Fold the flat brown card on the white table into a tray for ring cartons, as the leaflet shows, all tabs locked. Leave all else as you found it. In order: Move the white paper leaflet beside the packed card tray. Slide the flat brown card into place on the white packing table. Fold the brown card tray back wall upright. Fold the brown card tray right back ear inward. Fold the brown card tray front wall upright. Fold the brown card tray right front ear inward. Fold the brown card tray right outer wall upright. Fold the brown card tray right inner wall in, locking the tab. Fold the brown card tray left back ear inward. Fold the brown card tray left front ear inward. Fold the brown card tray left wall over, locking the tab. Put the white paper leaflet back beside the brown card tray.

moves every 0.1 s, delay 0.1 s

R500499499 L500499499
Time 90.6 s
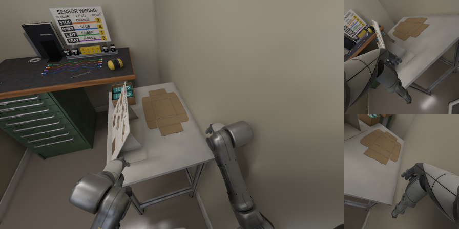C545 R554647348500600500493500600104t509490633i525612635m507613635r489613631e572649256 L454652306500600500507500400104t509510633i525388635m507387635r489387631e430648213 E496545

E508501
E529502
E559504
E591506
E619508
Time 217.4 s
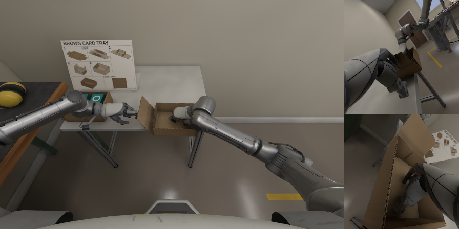C552 R516662359506598517407500536027t515521622i517580623m507547580r489544571e604622290 L458643351550586508415551487027t515479622i516419624m507453581r489457572e365587279 E500552

L534497499500506500500e514506520
L532498499500505500500e514506519
Rt500499501 L531500499500505500500e515505519
Ri498514505 L530504499500504503500
L528509498500503506500i500498501
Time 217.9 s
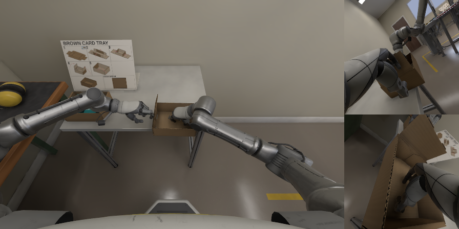C552 R516662359506598517407500536027t515521622i517580623m507547580r489544571e604622289 L476641350551586502414551497026t515479622i517421623m507453581r489457572e372589289 E500552

L524514498500501510500i499496502
L519516499500500513500i499494503
L513516499500500515500i499494502
L506516499500500517500i499496502
L503513499501500518500
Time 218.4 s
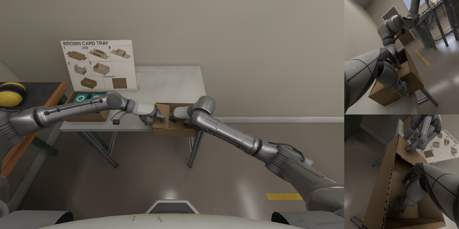C552 R516662359507598517407500536026t515521622i517580623m507547580r489544571e603622290 L486648349533594500406533499027t515479622i516418624m507453581r489457572e379585301 E500552

L501509499501500518500t500499500i500499500
L499506499500500519500t500496500i501505499m500500498r500500499
L498504499500499518500t500495499i501507498m500500497r500500497e514487518
L496503500500499515500m500500497e512490514
Rt500498501 L495502500500500511500t500497500m500500497r500500497
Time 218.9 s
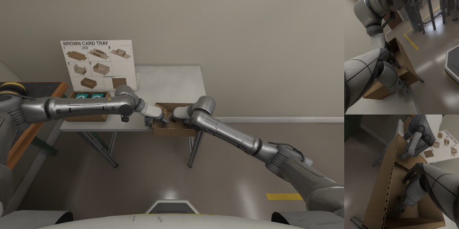C552 R515662359507598517407500536026t515522622i517581623m507547580r489544571e603622290 L485653349501600500400501499025t515477622i516417624m507453579r489457571e386578311 E500552

L496501499500500506500t500497500i501505499m500500497r500500497
Rt499497501 Lt499505501i500501500m500500502r500500503
hold
Lm500500504
Lm500500504r500500501
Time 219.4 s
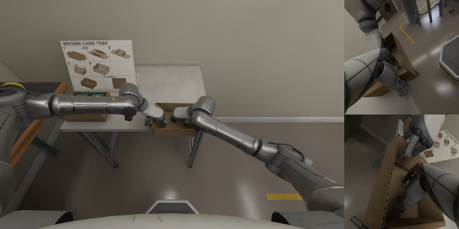C552 R515662359507598517407500536026t515522622i517581623m507547580r489544571e603622290 L484653348490600501400490499026t515477622i517419623m507452577r489457570e388576313 E500552

Ri498513505 L498503501499500501500m500500504
Rt499496501 L498507501499500506500m500501504
L497512501499501512500m500501504
L498515501500504516500
Ri498512505 L498515500500506516500t500499500m500501503
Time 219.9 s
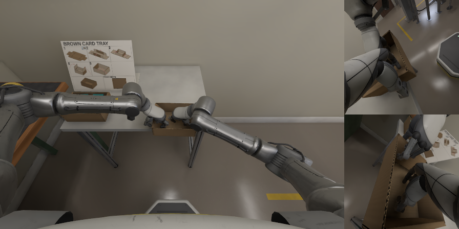C552 R515662359507598517407500536027t515521622i517581623m507547580r489544571e603622290 L483654349481598501402481499027t515480622i517419623m507452579r489457571e392576317 E500552

L497511500499505510500t501495500i500499500m500501501
hold
L496502500t501495500
Lt501496500
Lt501496500
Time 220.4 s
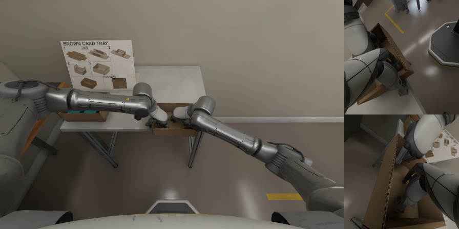C552 R515662359507598517407500536028t515520622i517581623m507547580r489544571e603622290 L483658349466594503406466506022t516474622i517419623m507453580r489457571e399575321 E500552

Lt501496500
Lt501496500
Lt501496500
Lt500496499i500505499m500500499r500500499
Lt501489497i502513497m500500497r500500497
Ri498512505 Lt501481493i503520493
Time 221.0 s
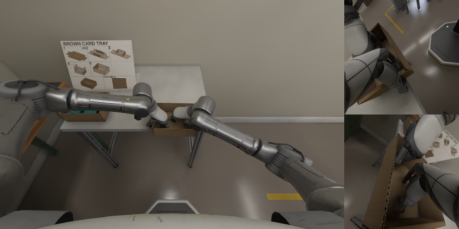C552 R515662359507598517407500536028t515520622i517581623m507547580r489544571e603622290 L482658349466594503406466506017t516470622i517421623m507452580r489457571e399575321 E500552

Lt502479492i503517493m500500497r500500497
Ri498512505 Lt502477492i503519493m500500497r500500497
Lt502478492m500500497r500500497
Lt502478492m500500497r500500497
Lt502479492i502512495m500500497r500499497
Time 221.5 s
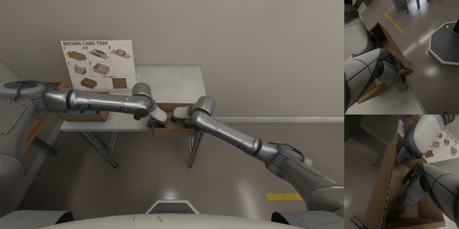C552 R515662359507598517407500536028t515520622i517580623m507547580r489544571e603622289 L482658349466594503406466506008t517466621i519432620m507451575r489455567e399575321 E500552

Rt500498501 Lt502480493i502509497m500500497
L500500499500501500500t501480493m500500497r500499497
Rt500499501 Lt501480493m500500497
L501500499t501481493m500500497r500499497
L501499499t501482493
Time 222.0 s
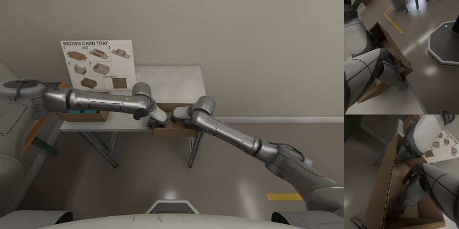C552 R516662359507598517407500537028t515520622i517580623m507547580r489544571e603622289 L481658349466594503406465507004t518463621i519435620m507450572r489453564e399575321 E500552

Lt502482493r500500498
Lt502477491i501512495m500501498r500501498
L502499499t502477491
Rt500499500 L502498499t503477491
Rt500500501 L502498499t502477490i501507497m500501498
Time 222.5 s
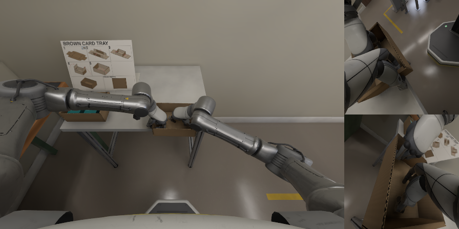C552 R516662359507598517407500536028t515520622i517580623m507547580r489544571e603622289 L481657349465594503407465507001t518462621i520440619m507450569r489452562e399575321 E500552

Rt500500501 L502498499t502477490
Rt500501500i498513505 L502497499t502477490
Lt503477490
Lt503477490
L502497499t503477489
L502496499t503477489
Lt503477489i501507497
Lt503477489
Lt503477489
Lt503477489
L502498500t503477488i501506497
R504515502499499496500 L501501500t503477488
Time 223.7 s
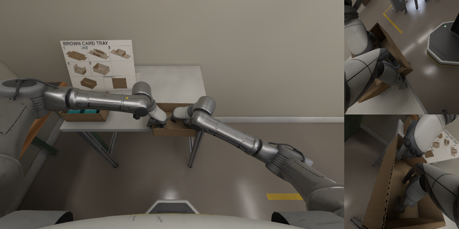C552 R516662359507598517407500536028t515520622i517580623m507547580r489544571e603622289 L481657348465594503407465507001t518461622i519439620m507450569r489452562e399574321 E500552

R506512505499497497500t500502501 L500504500500500499500t503477488
R506498505498497497500 L500505500t503478489i501506498r500501499
R504480505498500497500t500501500e500491512 Lt503478490
R496462507498502503500t500499499e498491514 Lt503478490i501506499
R487452508497502509500i501493497 L499503499t503478490
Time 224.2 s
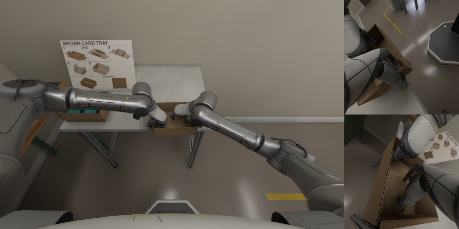C553 R516656360506599516406501533032t515522623i515593628m507547580r489544571e604619291 L481657348465594503407465508001t518461621i520439619m507450568r489453561e398574320 E500552

R475457510496502512500i502489496 Lt503478490
R463467512496503513500i502490496 Lt503478490
R458478512496503513500i501495498 Lt503478490
R457488511497502512500 Lt503478490
R458494511498501510500 Lt503478490i501506499
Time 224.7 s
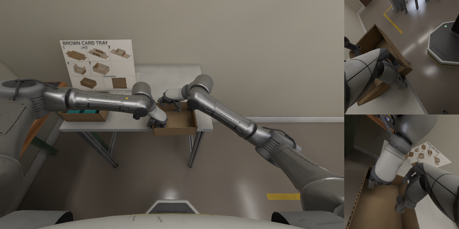C553 R499638366485598509409482538028t515520622i517581623m507547580r489544571e596616300 L481657348465594503406465507001t518461621i520438619m507450568r489453561e398574320 E500552

R458499510497501510500 Lt503478490
R457502509497501510500 Lt503478490
R459504508498501509500 Lt503478490
R475503505 Lt504478490
R492501501501500502500 Lt504478490
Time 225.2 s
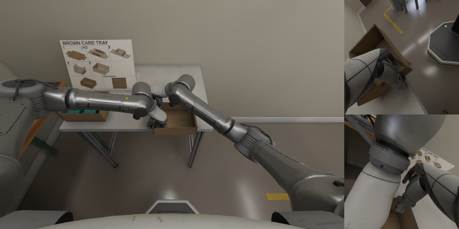C553 R476638371469595503414470541028t515521622i517581623m507547580r489544571e579618304 L482657348466594503406465507001t518461621i520438620m507450568r489453561e399574320 E500552

Lt504477489
Lt504478489
L500503499500500500500
hold
R501500499
R502500499
hold
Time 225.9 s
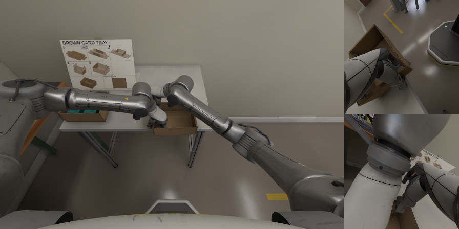C553 R475638371468595504414469540028t515521622i517581623m507547580r489544571e577619304 L482657348465594503406465507001t518461621i520438620m507450568r489453561e398574320 E500552

hold
hold
R498505500500497500500
R496509501500494500500
R497511500
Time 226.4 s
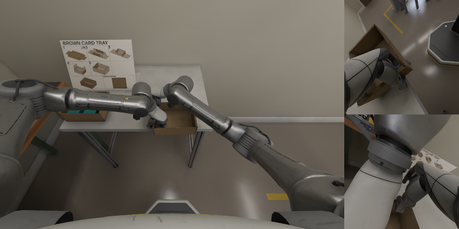C553 R475640372468595503413469538028t515521622i517581623m507547580r489544571e577618305 L481657348465594503407465507001t518461621i520438620m507450568r489453561e398574320 E500552

R500512499
R501513499
R501515499t500498502
R500514499
R499513499499499501500t499495504 Lt503483493i501505499
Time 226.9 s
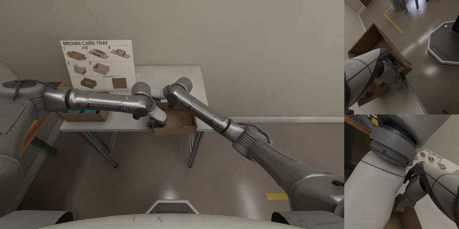C552 R474643372468595503412470536023t516525619i517581623m507547580r489544571e576618306 L481657349466594503406465507001t518461621i519437620m507450568r489453560e398575320 E500552

Rt499493504 Lt501494498i500502500
R500512499500500501500t498492505 Lt500501500i500501500m500499500
R500512499t498491505 Li500499500
Rt498490505 Lm500500501
Rt498488506 Lt500500499i500498500
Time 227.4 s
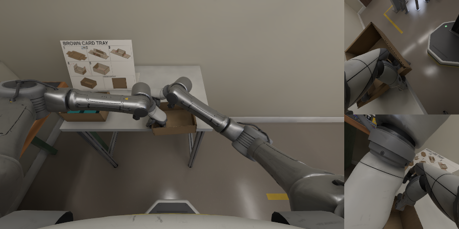C552 R474643372469595502411470535022t516526619i517581623m507547580r489544571e576617306 L481658349466594503406466507004t517464622i519437621m507450568r489453560e398575320 E500552

Rt497486506 Lt500502500i500497500
Rt497485506 Lt499508500i499492501m500501503r500501503
Rt497484505 Lt498513500i498488502m500501506r500503507
Rt497483505 Lt497517500i497486502m500500506
Lt498510501m500500506r500502507
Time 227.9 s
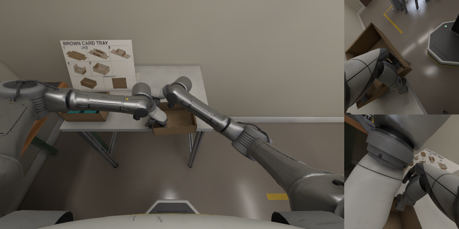C552 R474642372469595502411470535023t516525621i517581623m507547580r489544571e576617307 L481658348466594503406465507018t516474621i518427622m507452573r489455565e398575320 E500552

Rt497483504 Lt499503501i499495501m500501505
Rt497483504 Lm500502504r500500503
Rt497483504 Lm500501503r500500502
Rt497483504
Lm500500501
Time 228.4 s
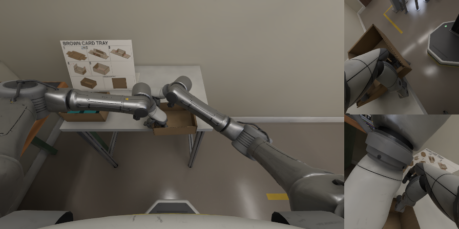C552 R474642373469595502411471535026t515522622i517581623m507547580r489544571e576617307 L481658348466594503406465507027t515479622i517419623m507453580r489456571e398575320 E500552

hold
Rt497483503 L500495501500496499500
L501490502500492497500
L501488502500490497500
L501486502500490497500
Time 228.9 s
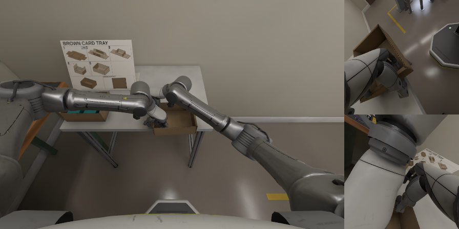C552 R474642373469595502411471535027t515521622i517581623m507547580r489544571e576617307 L482655349468595501405468500027t515479622i517419623m507453580r489456572e397575320 E500552

Rt497483504 L500480501500494494500r501501499
L499473500500498492500
L497465499500499494500
R501513498 L494460497500497496500t500502500i500498500
R501498498 L483459492500493498500t499505503i500495503e478471489
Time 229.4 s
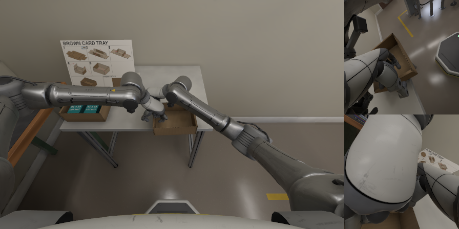C552 R474642373469595502411471535027t515521622i517581623m507547580r489544571e576617307 L482641349477597499403477492027t515479622i517419623m507453580r490457571e390569317 E500552

R503481496501500501500t497481503i500502500 L471460490500489500500i500494504
R511469486505498496500t496479503i499505504 L463463491499485500500
R521465473509496491500t500500501i499503502 L460465493499484500500t500502501
R528478464511494489500t501507503i500505505 L459466498499483501500
R531492459511492488500t500507504i500506506e529500490 L460468504499482501500
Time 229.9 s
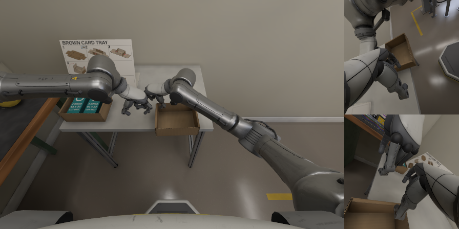C553 R481630364478597510407476530047t511503627i516585626m507547580r489544571e582614307 L464621344480598494407479469035t514485626i516413627m507453580r490457571e375554304 E500552

R532501457511491488500t499500507i500510509 L465471513499482500500
R532506456511490488500t499499505 L469472521499482500500
R532512457511490489500i501504503 L475475528499482501500
R532518458512491491500t500500501i500501500 L480476533500482501500
R531526462513491493500i500501500 L483477535500481501500
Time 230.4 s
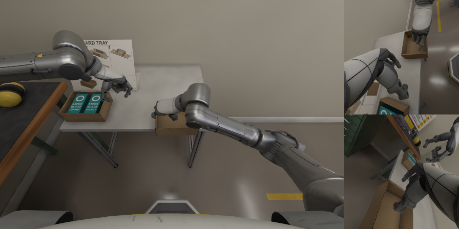C553 R498632343495595529401492510049t511507634i516596635m507547580r489544571e599616299 L447606355484598486423478440036t513485626i517413627m507453580r490457571e366543293 E500552

R528534467513492495500 L484477536500481501500
R522543478511495497500 L484477537501482501500
R515546488509498500500 L484477537501482501500
R508530495505499501500 L483478536500482501500e511492513
R503511498502500500500 L483478537500481500500e513491515
